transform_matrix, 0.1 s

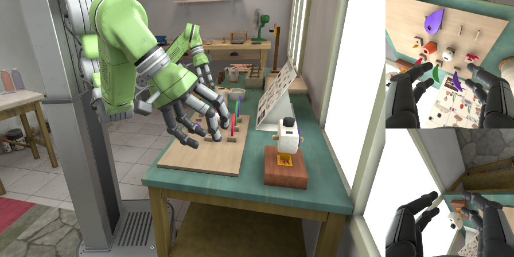R 409 -552 274, 57 -2 -82, -69 53 -49, 44, tips 19 -30 147, 18 30 146, -18 30 146, -18 -30 147. L 434 142 177, 28 -36 -89, 10 93 -35, 66, tips 18 41 147, 18 -41 146, -18 -41 146, -18 41 146. Base. Camera 399 -1003 490, -4 91 -41, 100 2 -4
right matrix: -0.443 -0.694 0.568 0.409 -0.849 0.527 -0.019 -0.552 -0.286 -0.491 -0.823 0.274; gripper: 0.044; thumb: 0.019 -0.030 0.147; index: 0.018 0.030 0.146; middle: -0.018 0.030 0.146; ring: -0.018 -0.030 0.147
left matrix: -0.954 0.103 0.282 0.434 -0.006 0.933 -0.361 0.142 -0.300 -0.346 -0.889 0.177; gripper: 0.066; thumb: 0.018 0.041 0.147; index: 0.018 -0.041 0.146; middle: -0.018 -0.041 0.146; ring: -0.018 0.041 0.146
base: 0.000 0.000 0.000

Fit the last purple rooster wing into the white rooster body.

right matrix: -0.443 -0.693 0.568 0.409 -0.850 0.527 -0.019 -0.552 -0.286 -0.491 -0.823 0.275; index: 0.018 0.030 0.147; middle: -0.018 0.030 0.147
left matrix: -0.937 0.227 0.265 0.427 0.121 0.924 -0.363 0.129 -0.327 -0.308 -0.893 0.170; thumb: 0.018 0.042 0.147; index: 0.018 -0.040 0.147; middle: -0.018 -0.040 0.147; ring: -0.018 0.041 0.147
